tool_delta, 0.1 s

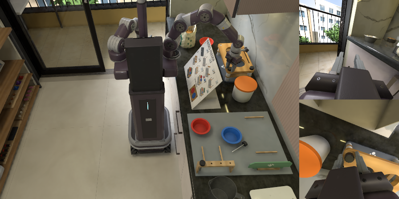R 513 1131 1208, 0 100 0, -53 0 85, 38. L -15 1271 1791, 46 -1 89, 89 0 -46, 36. Base. Camera 1260, -3 77 64, 100 4 0

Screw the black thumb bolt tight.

R499501500500499467500 L500500500500500500500 B500500500
